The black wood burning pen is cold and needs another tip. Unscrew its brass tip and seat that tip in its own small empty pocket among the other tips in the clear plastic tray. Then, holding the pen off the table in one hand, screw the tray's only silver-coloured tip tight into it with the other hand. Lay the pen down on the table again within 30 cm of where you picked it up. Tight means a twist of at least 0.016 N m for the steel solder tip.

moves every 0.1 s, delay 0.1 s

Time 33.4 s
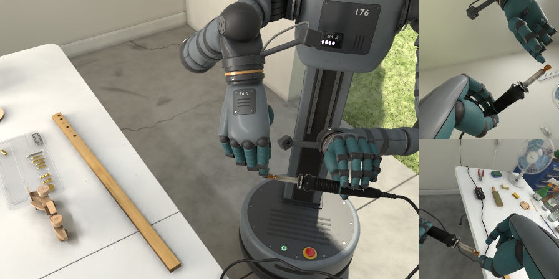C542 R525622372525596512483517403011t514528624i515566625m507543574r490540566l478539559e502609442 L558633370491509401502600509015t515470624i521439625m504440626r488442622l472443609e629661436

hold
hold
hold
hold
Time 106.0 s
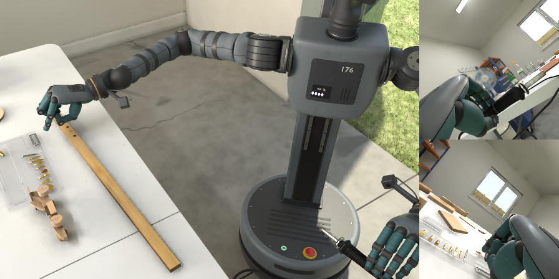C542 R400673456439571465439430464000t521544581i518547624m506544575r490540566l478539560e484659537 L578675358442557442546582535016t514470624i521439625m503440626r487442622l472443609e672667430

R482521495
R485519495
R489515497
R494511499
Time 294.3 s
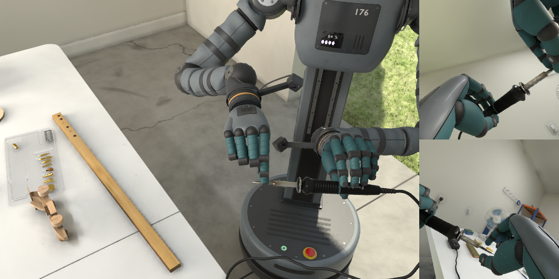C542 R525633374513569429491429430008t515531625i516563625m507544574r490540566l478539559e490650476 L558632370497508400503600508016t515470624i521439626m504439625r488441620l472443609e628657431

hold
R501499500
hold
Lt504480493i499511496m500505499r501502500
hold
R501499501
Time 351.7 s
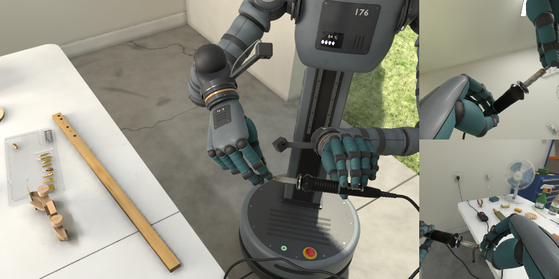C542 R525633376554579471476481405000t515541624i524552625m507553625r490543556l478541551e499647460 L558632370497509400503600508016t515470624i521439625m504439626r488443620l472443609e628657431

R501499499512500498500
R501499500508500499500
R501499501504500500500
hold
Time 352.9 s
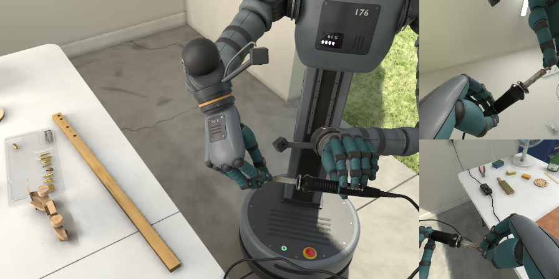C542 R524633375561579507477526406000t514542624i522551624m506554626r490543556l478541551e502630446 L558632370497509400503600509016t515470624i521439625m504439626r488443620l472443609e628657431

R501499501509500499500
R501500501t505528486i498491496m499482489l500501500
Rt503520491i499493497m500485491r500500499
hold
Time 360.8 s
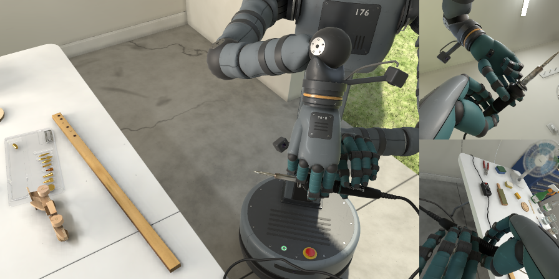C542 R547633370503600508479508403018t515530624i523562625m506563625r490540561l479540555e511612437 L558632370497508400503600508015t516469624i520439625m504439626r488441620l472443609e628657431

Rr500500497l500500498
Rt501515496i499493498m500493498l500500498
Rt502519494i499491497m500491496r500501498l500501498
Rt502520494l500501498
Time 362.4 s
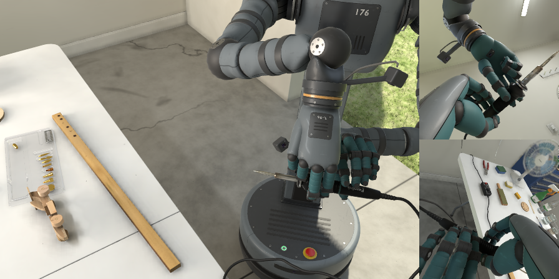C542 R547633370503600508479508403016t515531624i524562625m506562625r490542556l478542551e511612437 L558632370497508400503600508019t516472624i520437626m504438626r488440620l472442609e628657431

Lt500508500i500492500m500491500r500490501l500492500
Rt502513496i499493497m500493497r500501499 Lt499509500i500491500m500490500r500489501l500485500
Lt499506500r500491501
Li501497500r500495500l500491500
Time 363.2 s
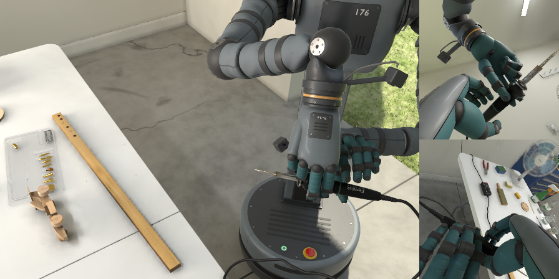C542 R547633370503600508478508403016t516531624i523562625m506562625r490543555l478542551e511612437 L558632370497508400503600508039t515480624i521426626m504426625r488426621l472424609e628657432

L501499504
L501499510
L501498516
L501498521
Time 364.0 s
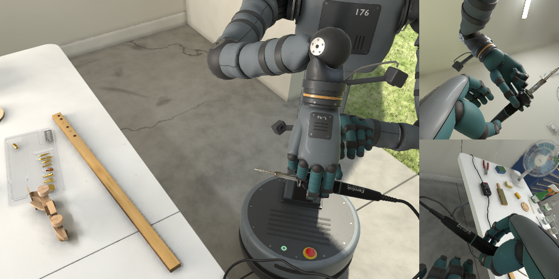C542 R547633370503600508478508403016t516531624i523562625m506562625r490543555l478542551e511612437 L559631384497509400503600508039t515480624i521426626m504426625r488426621l472424609e629661436

hold
hold
hold
hold
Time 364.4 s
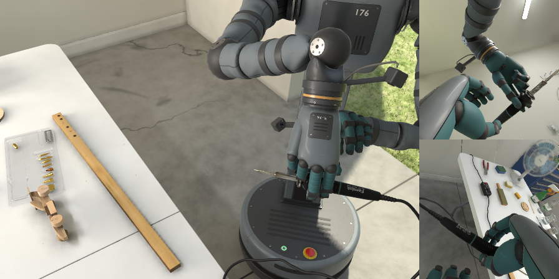C542 R547633370503600508478508403016t515531624i523562625m506562625r490543555l478542551e511612437 L559631385497508400503600508039t515480624i521426626m504426625r488426621l472424609e629661436

R484506501499501501500 L512498505
R467513500498502501500 L523496508
R460515500498503501500 L526496509
R461515500497503501500 L526496509
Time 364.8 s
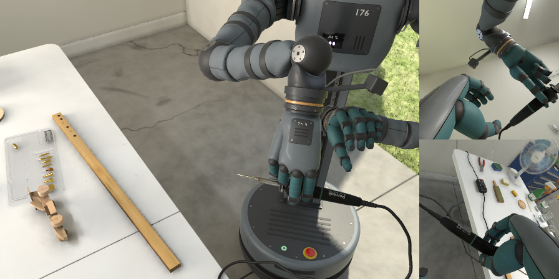C542 R538637370502600506476506403016t515531624i523562625m506562625r490543555l478542551e507615439 L565630387496509400503600508039t515480624i521426626m504426625r488426621l472424609e633662437

R462515500497503501500 L527496509
R462515499497503501500 L527496509e526495502
R462515499497503501500 L527497509
R461515500497503501500 L525497508
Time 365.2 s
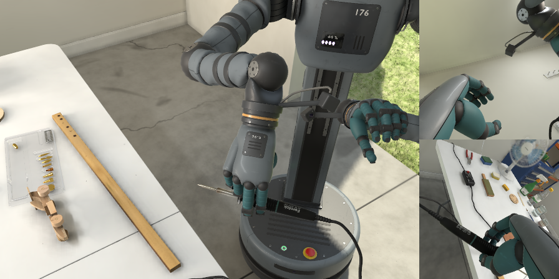C542 R520644369501600501472502404016t515531624i523562625m506562625r490543555l478542551e497620446 L577629390496509400503600509039t515480624i521426626m504426625r488426621l472424609e645661438

R462515500497503502500 L515497506
R462515499497503502500 L505499503
R462516499498503501500e489503513
R463518500498503501500
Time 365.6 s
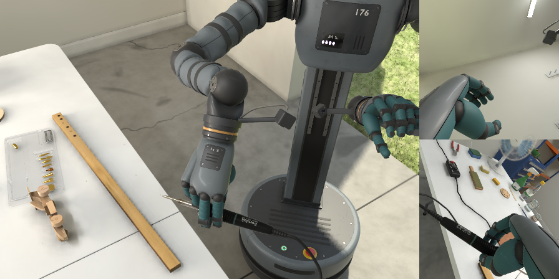C542 R501652368499600497467497406016t515531624i523562625m506562625r490543555l478542551e489624454 L582628392497509400503600509039t515480624i521426626m504426625r488426621l472424609e652659440

R464518500497503501500
R464519500497503501500t501514496m500493497 L501499501
R465519500497503501500t501515496i499492498
R465519500497503501500t501517494i499491497m500492496
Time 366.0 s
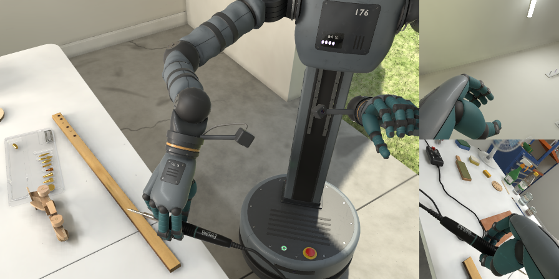C542 R486660368498600494464494407016t515531624i523562625m506562625r490543555l478542551e487626459 L582628392497509400503600508039t515480624i521426626m504426625r488426621l472424609e652659440

R465520499497503502500t502519494i499490497m500491496
R466520499498503502500
R469519500498503501500i498491497
R473519500498502501500
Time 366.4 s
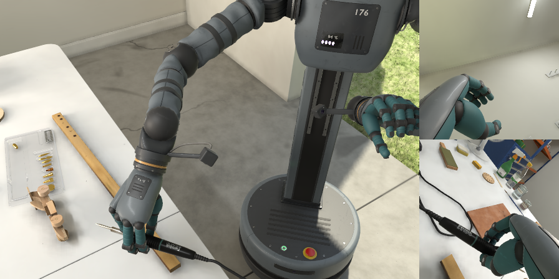C542 R468670367496599490459490409015t515531624i524560625m507562625r490543555l478542551e486629461 L582628392497509400503600508039t515480624i521426626m504426625r488426621l472424609e652659440

R480519500498502501500
R487518500
R493517501
R497517501
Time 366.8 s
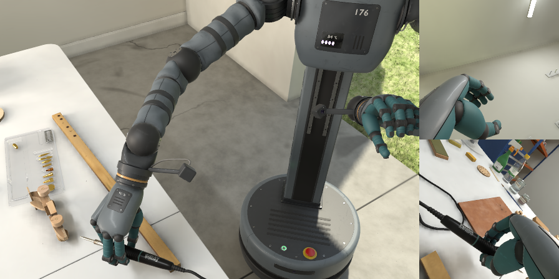C542 R461678366496599489458488410015t515532624i523560625m507562625r490543555l478542551e488631460 L582628392497509400503600508039t515480624i521426626m504426625r488426621l472424609e652659440

R500516501
R501513501
R501510501
R502507501
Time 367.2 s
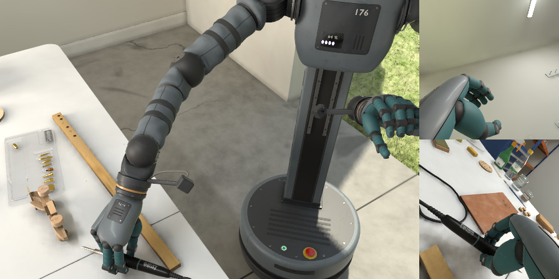C542 R461685366496599489458488410014t515532624i523560625m507562625r490543555l478542551e490633458 L582628392497509400503600508039t515480624i521426626m504426625r488426621l472424609e652659440

R502505502
R502504502
hold
R501499501
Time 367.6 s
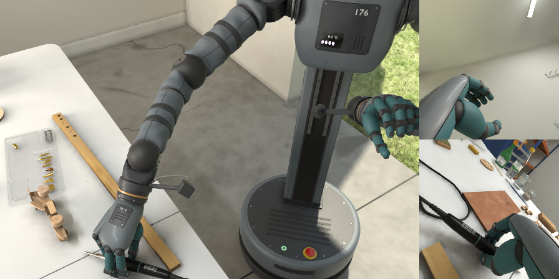C542 R461688366496599489458488410014t515532624i523560625m507562625r490543555l478542551e491634458 L582628392497509400503600508039t515480624i521426626m504426625r488426621l472424609e652659440

hold
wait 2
Rt503518494m499490496
R502498501
R502497501
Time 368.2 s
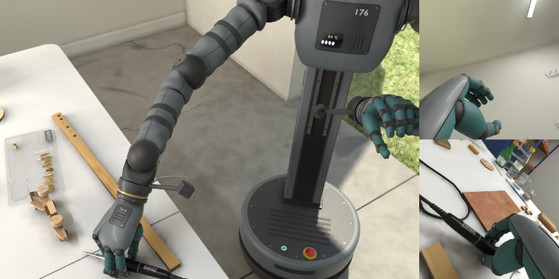C542 R461688366496599489458488410014t515532624i523560625m507562625r490543555l478542551e491634458 L582628392497509400503600508039t515480624i521426626m504426625r488426621l472424609e652659440

hold
hold
hold
R502499502502500505500
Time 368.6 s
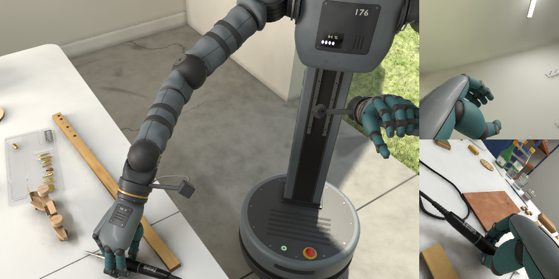C542 R461687366496599489458488410013t515532624i523560625m507562625r490543555l478542551e491634458 L582628392497509400503600508039t515480624i521426626m504426625r488426621l472424609e652659440

R502499501504500509500
R503499501504500510500
R503499501504500509500
R502500501505500508500
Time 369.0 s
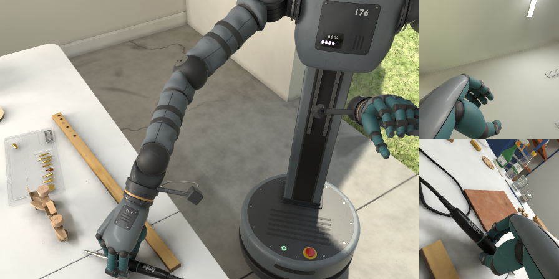C542 R461688366482598495460488409012t516533624i523559624m507562625r490543555l478542551e492634457 L582628392497509400503600508039t515480624i521426626m504426625r488426621l472424609e652659440

R502500500504500508500
R502501501503500507500m499489496
R502501501503500506500t501513496m499490496
R502500501502500504500t499502500i500500501m500500501
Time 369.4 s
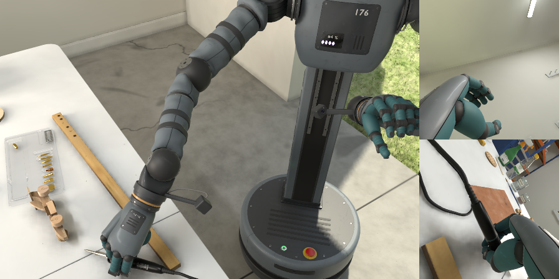C542 R461688366472596500461489409000t517544620i522555623m506553622r490543555l478542551e494634454 L582628392497509400503600508039t515480624i521426626m504426625r488426621l472424609e652659440

Rt499497501i501501501m500503502
Rt499498501
R501499502t500500501i500499500m500501501
Rt500501500i500499500
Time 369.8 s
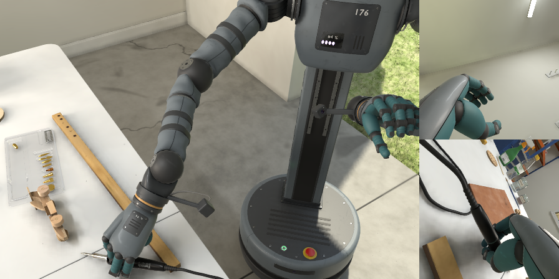C542 R461688366470596501461489409000t516542622i523555624m506556624r490543555l478542551e494634454 L582628392497509400503600508039t515480624i521426626m504426625r488426621l472424609e652659440

Rm500499500
Rt500502499i500499500m500498499
Rt499500500m500499499r500499501l500500501
Rt499496502i500502501m500502501r500499503l500500503
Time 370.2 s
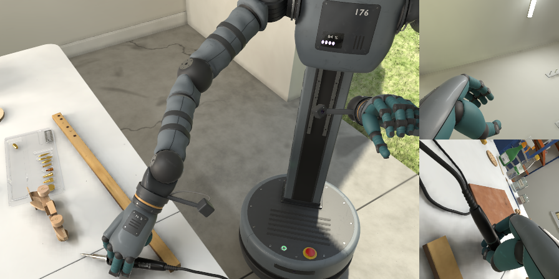C542 R461688366471596501461489409000t516543622i523555624m506555624r490543556l478542551e494634454 L582628392497509400503600508039t515480624i521426626m504426625r488426621l472424609e652659440

Rt499490502i501506501m500506501r500499506l500499505
Rt500490502i501507501m500506501r500498506l501498507
Rt500492501i501507501m500506501r500499504l501498505
Ri500503500
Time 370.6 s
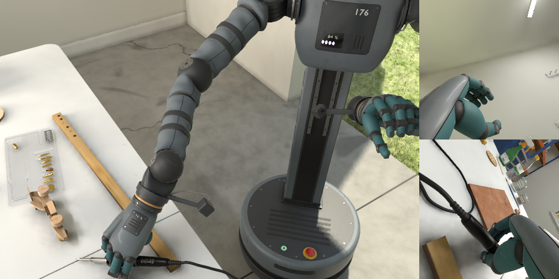C542 R461688366471596501461489409012t515534624i524561625m506562625r490541562l479540558e494634454 L582628392497509400503600508039t515480624i521426626m504426625r488426621l472424609e652659440

Rt501493501i500503500m500504500r500500502l500500501
Rt501492501m500503500r500500502l500500501
Rt501492501i500501500r500500502
Rt501492501i500501500m500502500r500500502
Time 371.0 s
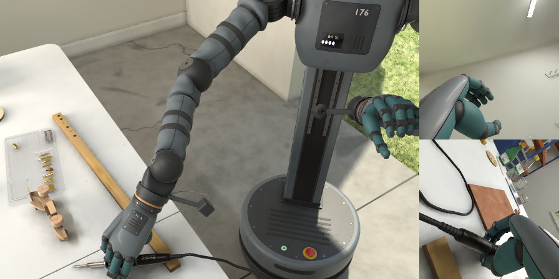C542 R461688366471596501461489409020t514531624i524564625m506566626r490541564l478540559e494634454 L582628392497509400503600508039t515480624i521426626m504426625r488426621l472424609e652659440

Rt501492501i500502500m500502500
Rm500502499
Rt502492501i500503500m500503499
Rt502493501m500501500
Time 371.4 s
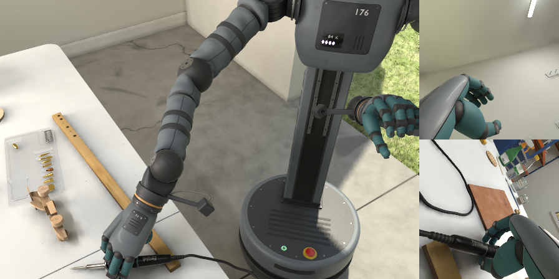C542 R461688366471596501461489409027t514525624i524566625m506569625r490541566l478539559e494634454 L582628392497509400503600508039t515480624i521426626m504426625r488426621l472424609e652659440

Rt502491500i500504500m500502500
hold
Rt503492500i500503500m500502500
hold
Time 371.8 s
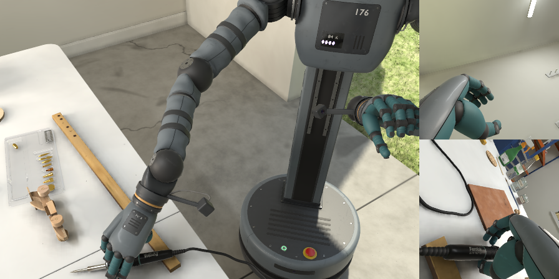C542 R461688366471596501461489409034t514521624i524570625m506570625r490541566l478539559e494634454 L582628392497509400503600508039t515480624i521426626m504426625r488426621l472424609e652659440

Rt502494501
Rt501503500i500498500m500498500
Rt501509499i499496499m500496499r500500498l501500498
Rt501515498i499494499m500493498r500500497
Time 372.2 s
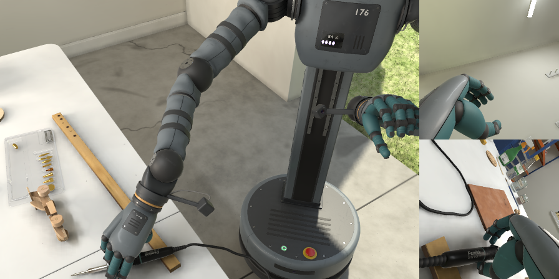C542 R461688366471596501461489409036t515520624i524570625m507571625r490541566l478539559e494634454 L582628392497508400503600508039t515480624i521426626m504426625r488426621l472424609e652659440

Rl501500497
Ri500496499m499493498r500500497
Rt501503500i500498500m499495499r500500497l500500498
Rt501500501i500500501l500500498
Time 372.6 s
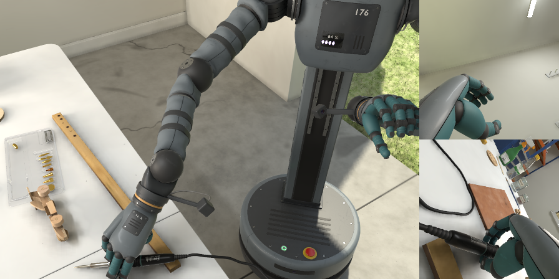C542 R461688366471596501461489409023t514529623i523564624m506568625r490541562l479540556e494634454 L582628392497509400503600508039t515480624i521426626m504426625r488426621l472424609e652659440

Ri500501501m500497500r500500498
R501499503t501500500m500499500r500501500l501500500
R501498505t500500499i500500499m500500499r500500501l500500501
R501496506t500499499i500501499m500501499
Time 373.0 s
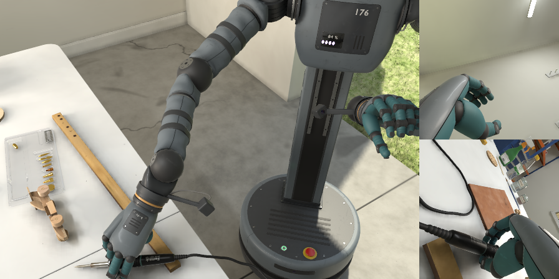C542 R461688367471596501461489408024t514528624i523564625m506569625r491541561l479540555e493634455 L582628392497509400503600508039t515480624i521426626m504426625r488426621l472424609e652659440

R502495505t500499499i500502499m500502499l500500501
R502495503t500498500i500503500m500503500
Rt500495500i500505500m500504500r500500501e499496498
Rt500490501i500509501m500506500r500500502l500500502
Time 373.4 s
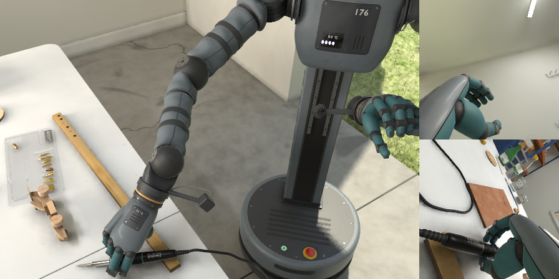C542 R461687368471596501461489409029t514525623i523567624m506572625r491540561l479540556e492634457 L582628392497508400503600508039t515480624i521426626m504426625r488426621l472424609e652659440

Rt501491501i501509501
Rm500503501r500500502
Ri500503501r500500502l500500502
hold
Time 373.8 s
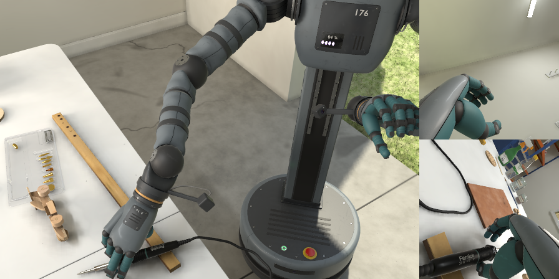C542 R461687368471596501461489409046t515516624i524576625m506577625r491540564l479540558e491633457 L582628392497509400503600508039t515480624i521426626m504426625r488426621l472424609e651660440

Ri500501500m500501500r499500502
hold
Rr500500501
Rt500505500i500495500m500495500
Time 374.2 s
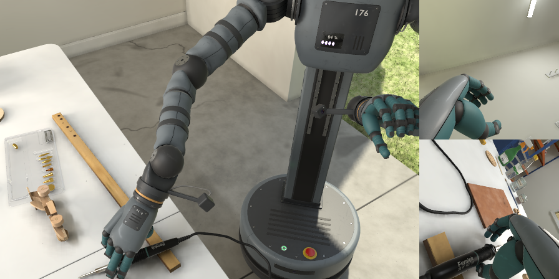C542 R461687368471596501461489409048t515515624i524577625m506578625r490540566l478540559e491633457 L582628392497509400503600508039t515480624i521426626m504426625r488426621l472424609e651660440

Ri500496500
Rt500505500i500496500m500495500
Rt500504500i500496500m500495500
Rt500499500i500496500m500499500
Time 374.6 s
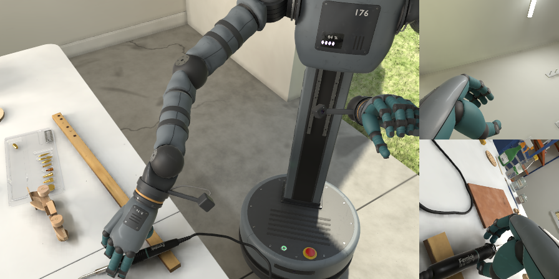C542 R461687368471596501461489409039t515519624i524572625m506573626r490540566l478540559e491633457 L582628392497509400503600508039t515480624i521426626m504426625r488426621l472424609e651660440

Ri500496500
Ri500496500
Ri500496500
Ri500496500
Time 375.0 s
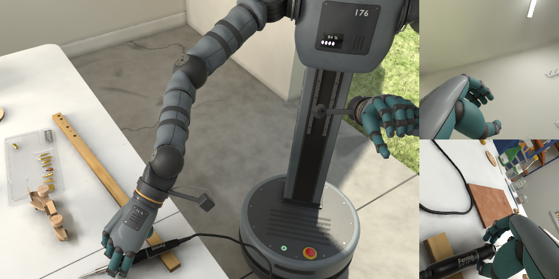C542 R461687368471596501461489409038t515518624i524568625m506573626r490540566l478540559e491633457 L582628392497509400503600508039t515480624i521426626m504426625r488426621l472424609e651660440

Ri500496500
Ri500496500
Ri500496500
Rt500502500i499500500m500499500
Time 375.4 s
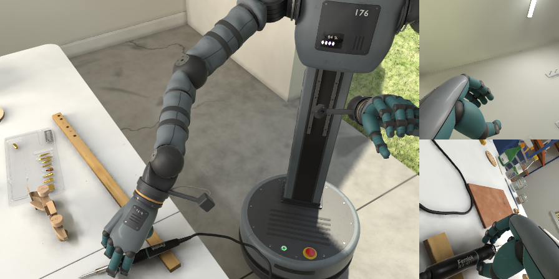C542 R461687368471596501461489409036t515517624i524563625m506573626r490540566l478540559e491633457 L582628392497509400503600508039t515480624i521426626m504426625r488426621l472424609e651660440

Rt501507499i500499499m500497499r500500499
Rr500500497l500500498
hold
Ri499498500m500497500r500500497l501500497
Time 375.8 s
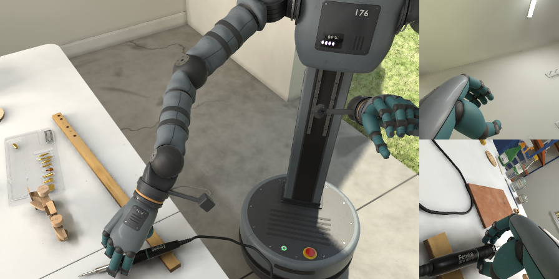C542 R461687368471596501461489409031t515521624i524563625m506572625r490540564l478540558e491633457 L582628392497509400503600508039t515480624i521426626m504426625r488426621l472424609e651660440

Rt500504500i499497500m500497499r500500497
Rl501501498
Rt500506500i500497499m500496499r500500497l500500498
Rt500506499i500497499m500496499l500500498
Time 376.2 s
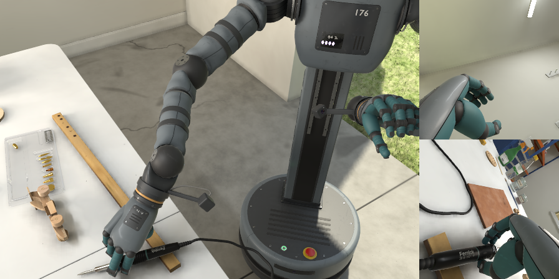C542 R461687368471596501461489409029t515521624i523561625m506570625r490540561l479540555e491633457 L582628392497509400503600508039t515480624i521426626m504426625r488426621l472424609e651660440

Rt500506499r500501498l500500498
Ri500498500m500495499l500501498
R501500502r499501499
Rr499501499
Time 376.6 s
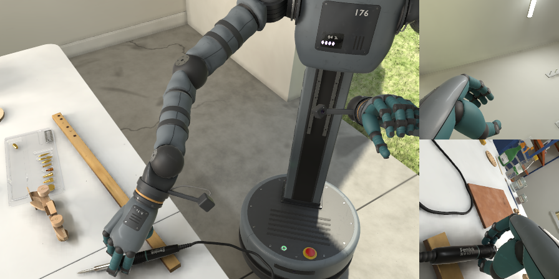C542 R461687368471596501461489409026t515523624i524559625m507570625r491541559l479541553e491633457 L582628392497509400503600508039t515480624i521426626m504426625r488426621l472424609e651660440

Rt500505499i500498500
Rt501505499r500501499
Rm499496499
Rt501505499i499498499m499495499
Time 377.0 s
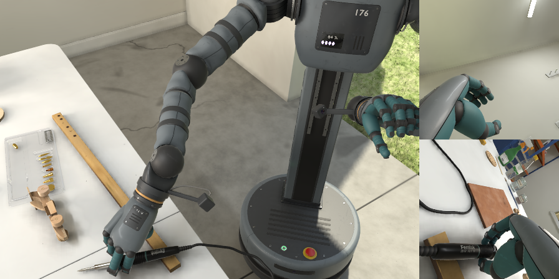C542 R461687368471596501461489409025t515524624i524559625m507569625r490542558l478541552e491633457 L582628392497509400503600508039t515480624i521426626m504426625r488426621l472424609e651660440

hold
hold
hold
R501499501 L501500501
L501503501
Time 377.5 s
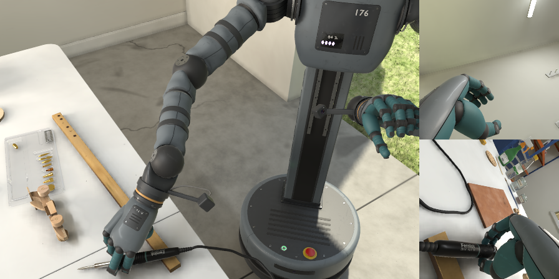C542 R461687368470596501461489409024t515524624i523559625m506568625r490542558l478541552e491633457 L582628392497509400503600508039t515480624i521426626m504426625r488426621l472424609e651660440

R501498501e501504498 L501506501e500504499
Re499507499 L501510501e500509498
Rt500506499e498509499 L501512500e500513498
Re498510499 L501515500e500516499
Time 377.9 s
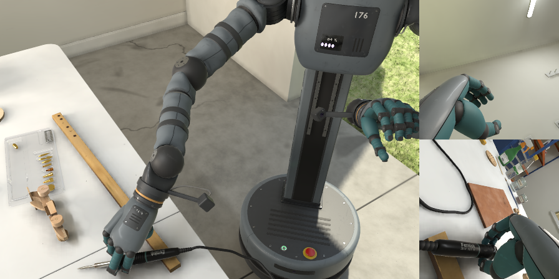C542 R461687368470596501461489409024t515524624i523559625m506568625r490542558l478541552e490636457 L582632392497509400503600508039t515480624i521426626m504426625r488426621l472424609e652663440

Re497511499 L501517501e500518499
Ri500498500e497511499 L501518501e500519499
Rr500501499l500501499e498512498 L501518501e500519499
Rt500507499e499512498 L501518501e500519500
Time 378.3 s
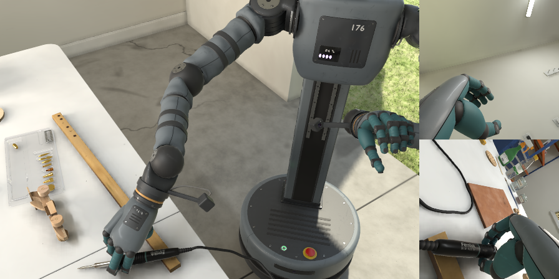C542 R461687368471596501461489409024t515524624i523559625m506568625r490542558l478541552e489641458 L582640392497508400503600508039t515480624i521426626m504426625r488426621l472424609e652672440

Ri500497499e499512498 L501518501e500518500
Rm500495499r500500499e499510497 L501517501e500517499
R501499501t500507499e500509497 L501514501e500515499
Rt500508499i499497499e501507497 L502511501e500511499
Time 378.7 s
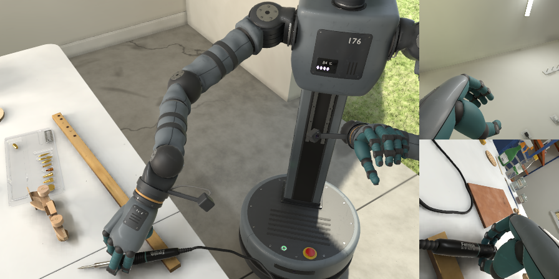C542 R461687368471596501461489409023t514525624i524558625m506567625r490543557l478542551e488646458 L582648392497508400503600508039t515480624i521426626m504426625r488426621l472424609e651679440

Rm500495498 L501508501e500508500
R501500501t500509498i499496499m500494498 L501505501e500504500
Le500501499
Rt501509498
